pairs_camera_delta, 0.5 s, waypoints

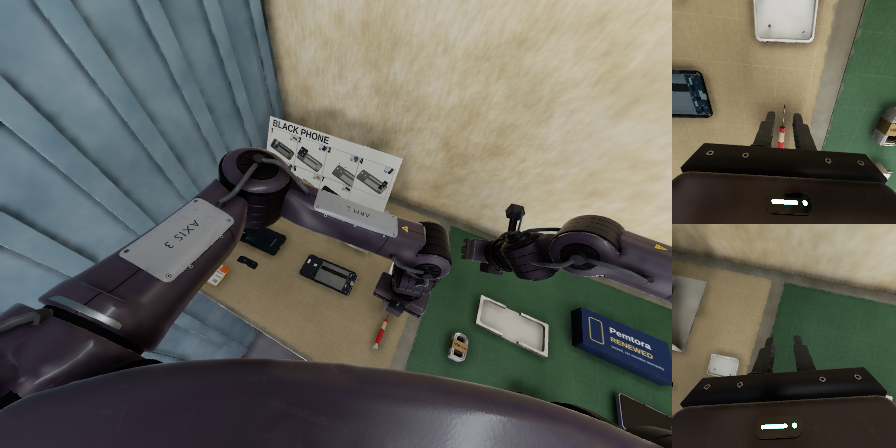R 352 70 617, 9 7 99, 98 14 -10, 26. L 146 215 619, -1 58 81, 88 39 -28, 26. Base. Head 5 54. Camera 1513, 0 -59 -81

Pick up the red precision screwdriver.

R: position x=+0 y=+0 z=+0 | L: position x=+0 y=+14 z=+18 rotation rx=+0.0 ry=+0.7 rz=+0.2 grip=-9 | base forward=+0 left=+0 turn_left=+0.0 | head pan=+0.1 tilt=+0.0
